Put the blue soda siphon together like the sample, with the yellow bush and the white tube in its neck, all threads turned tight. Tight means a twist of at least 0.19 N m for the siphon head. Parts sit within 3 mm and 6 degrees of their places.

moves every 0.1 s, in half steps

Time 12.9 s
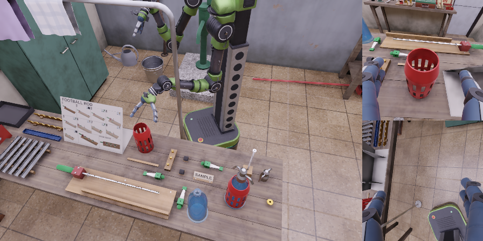C550 R408710627455585472506534594126t500425646i512574647m488574647e469747654 L428752467474546415404500529126t500575645i512426647m488426647e534756539

hold
hold
hold
hold
L497524484490500503500t500492500i500509500m500509500
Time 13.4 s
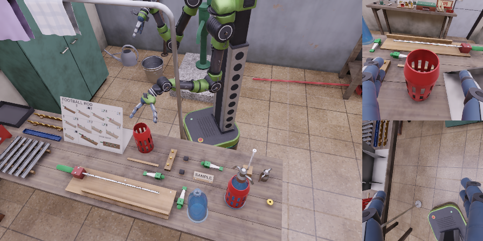C550 R408710627455585472506534594126t500425646i512574647m488574647e469747654 L427753466475544414404500528126t500575645i512426647m488426647e534756539

L491548467480500506500t500491502i500503501m500503501
L488568453473502508500t500484504i500512503m500512503
L488572451471502509500t500497499i500504499m500504499
L490566455473500508500i500502499m500502499
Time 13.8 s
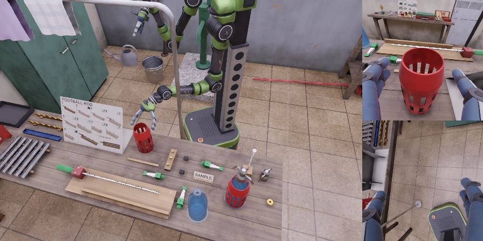C550 R408710627455585472506534594126t500425646i512574647m488574647e469747654 L426760460473533409404500528111t500563648i512435649m488435649e536757540

L493556464477500508500t500503497i500500498m500500498
L494540472482500506500t500494501i500505501m500505501
L496528482488502505500t500477502i500518502m500518502
L497516490t500496500i500502500m500502500
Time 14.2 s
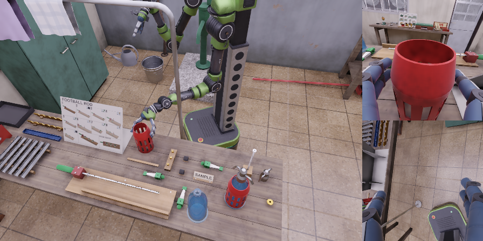C550 R408710627455585472506534594126t500425646i512574647m488574647e469747654 L424770454472519406404500528098t500557647i512442648m488442648e534756539

Lt500507498i500495498m500496498
Lt500509498i500494498m500495498
Li500497499
Lt500502500m500499500
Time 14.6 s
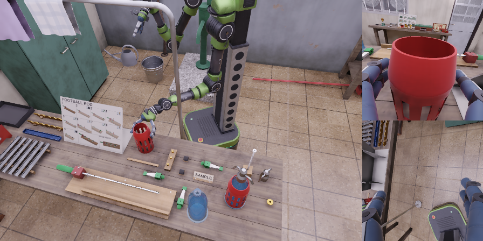C550 R408710626455585472506534594126t500425646i512574647m488574647e469747654 L423771453472518406404500529110t500564645i512437646m488437646e534756538

hold
Lt500494500i500506500m500506500
Lm500506500
Lt500495500i500506500m500506500
L502498500t500495500i500506500m500506500
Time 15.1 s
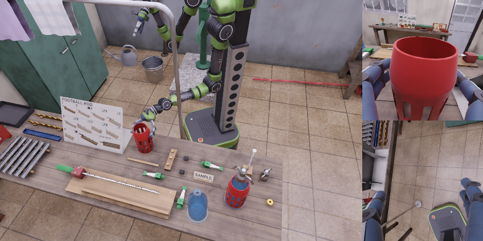C550 R408710627455585472506534594126t500425646i512574647m488574647e469747654 L423771453472518406404500529100t500559645i512442646m488442646e534756538

Lt500499500i500506500m500501500
Lt500493501i500505501m500506501
Lt500478501i500515501m500516501
Lt500465498i500525500m500526500
Lt500462496i500529499m500529499
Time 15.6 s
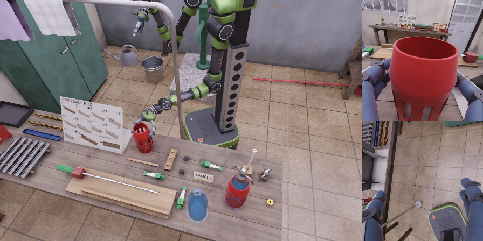C550 R408710627455585472506534594126t500425646i512574647m488574647e469747654 L423771453472518406404500529095t500556645i512444646m488444646e534756538

Lt500462496i500531499m500531499
Lt500463496
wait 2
L502468502
L503436506500502500500
L502406522500508500500
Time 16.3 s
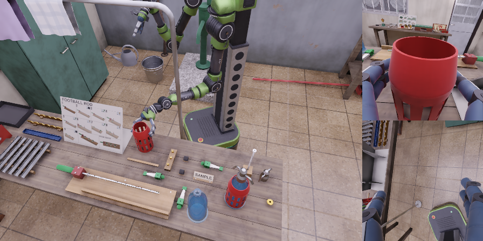C550 R408710626455585472506534594126t500425646i512574647m488574647e469747654 L423769453472518406404500529094t500556645i512444646m488444646e534756539

L504392542500514500500
L508392564500522500500
L509396580498530500500
L510402589500536500500
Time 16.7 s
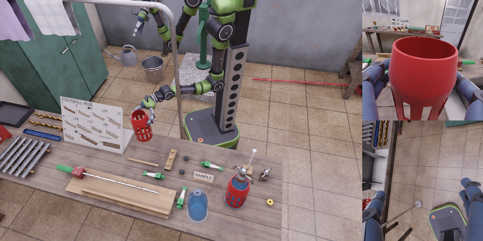C550 R408710627455585472506534594126t500425646i512574647m488574647e469747654 L424749463461518410408500540094t500556645i512444646m488444646e539757541

L508402592500538500500
L504402588500542500500
L497404583500544498500
L489404575500546500500
